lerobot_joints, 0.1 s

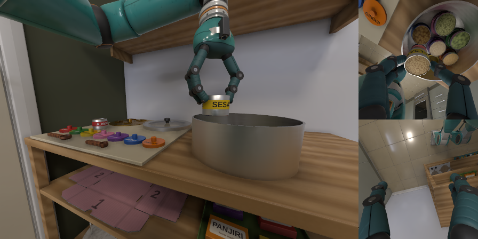R joints 128 128 -57 135 134 -111 -44, 247 -363 221, 0 0 -100, 0 100 0, 126, tips 0 -75 146, 12 74 147, -12 74 147. L joints 119 71 -66 115 -65 93 34, 425 134 132, -10 -11 -99, 76 -65 -1, 46, tips 0 31 145, 12 -32 146, -12 -32 146. Torso joints 360. Base. Head 34 9. Camera 168 52 120, 82 56 -15, 57 -83 0
{"right_j1.pos": 128.1, "right_j2.pos": 128.2, "right_j3.pos": -56.7, "right_j4.pos": 135.0, "right_j5.pos": 133.6, "right_j6.pos": -111.3, "right_j7.pos": -44.2, "right_grip.pos": 100, "right_thumb_x.pos": 0.0, "right_thumb_y.pos": -74.9, "right_thumb_z.pos": 145.6, "right_index_x.pos": 11.5, "right_index_y.pos": 73.6, "right_index_z.pos": 146.7, "right_middle_x.pos": -11.5, "right_middle_y.pos": 73.6, "right_middle_z.pos": 146.7, "left_j1.pos": 119.4, "left_j2.pos": 71.0, "left_j3.pos": -66.2, "left_j4.pos": 114.9, "left_j5.pos": -65.4, "left_j6.pos": 93.2, "left_j7.pos": 33.6, "left_grip.pos": 37, "left_thumb_x.pos": 0.0, "left_thumb_y.pos": 31.4, "left_thumb_z.pos": 145.1, "left_index_x.pos": 11.5, "left_index_y.pos": -31.5, "left_index_z.pos": 146.5, "left_middle_x.pos": -11.5, "left_middle_y.pos": -32.4, "left_middle_z.pos": 146.3, "t1.pos": 359.7, "forward.pos": 0.0, "left.pos": 0.0, "turn_left.pos": 0.0, "pan.pos": 34.4, "tilt.pos": 8.6}

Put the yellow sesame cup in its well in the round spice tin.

{"right_j1.pos": 128.1, "right_j2.pos": 128.3, "right_j3.pos": -56.7, "right_j4.pos": 135.0, "right_j5.pos": 133.6, "right_j6.pos": -111.3, "right_j7.pos": -44.2, "right_grip.pos": 100, "right_thumb_x.pos": 0.0, "right_thumb_y.pos": -74.9, "right_thumb_z.pos": 145.6, "right_index_x.pos": 11.5, "right_index_y.pos": 73.6, "right_index_z.pos": 146.8, "right_middle_x.pos": -11.5, "right_middle_y.pos": 73.6, "right_middle_z.pos": 146.8, "left_j1.pos": 121.1, "left_j2.pos": 61.7, "left_j3.pos": -66.4, "left_j4.pos": 111.6, "left_j5.pos": -66.8, "left_j6.pos": 93.3, "left_j7.pos": 34.1, "left_grip.pos": 25, "left_thumb_x.pos": 0.0, "left_thumb_y.pos": 15.7, "left_thumb_z.pos": 141.0, "left_index_x.pos": 11.5, "left_index_y.pos": -19.2, "left_index_z.pos": 143.3, "left_middle_x.pos": -11.5, "left_middle_y.pos": -19.9, "left_middle_z.pos": 143.6, "t1.pos": 359.7, "forward.pos": -0.3, "left.pos": 0.1, "turn_left.pos": 0.0, "pan.pos": 34.4, "tilt.pos": 8.6}
